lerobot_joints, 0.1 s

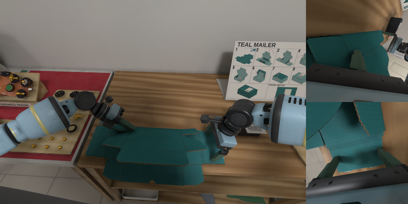R joints 110 39 -115 98 91 -56 -38, 483 -177 816, -2 18 -98, 100 10 0, 110. L joints 67 49 -60 94 106 -58 24, 486 154 855, 1 -77 -64, -2 -64 77, 0. Torso joints 443. Base. Head 9 46. Camera 169 13 1357, 69 11 -72, 16 -99 0
{"right_j1.pos": 110.2, "right_j2.pos": 38.8, "right_j3.pos": -115.1, "right_j4.pos": 97.8, "right_j5.pos": 91.5, "right_j6.pos": -56.0, "right_j7.pos": -38.4, "right_grip.pos": 100, "left_j1.pos": 67.3, "left_j2.pos": 48.6, "left_j3.pos": -59.5, "left_j4.pos": 94.5, "left_j5.pos": 105.9, "left_j6.pos": -58.2, "left_j7.pos": 23.5, "left_grip.pos": 0, "t1.pos": 443.4, "forward.pos": 0.0, "left.pos": 0.0, "turn_left.pos": 0.0, "pan.pos": 9.0, "tilt.pos": 46.1}

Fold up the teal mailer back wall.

{"right_j1.pos": 108.9, "right_j2.pos": 38.3, "right_j3.pos": -115.6, "right_j4.pos": 96.7, "right_j5.pos": 90.5, "right_j6.pos": -54.7, "right_j7.pos": -38.5, "right_grip.pos": 99, "left_j1.pos": 66.3, "left_j2.pos": 46.1, "left_j3.pos": -55.2, "left_j4.pos": 87.2, "left_j5.pos": 114.6, "left_j6.pos": -61.8, "left_j7.pos": 15.2, "left_grip.pos": 0, "t1.pos": 442.2, "forward.pos": 0.1, "left.pos": 0.0, "turn_left.pos": 0.0, "pan.pos": 9.0, "tilt.pos": 46.1}
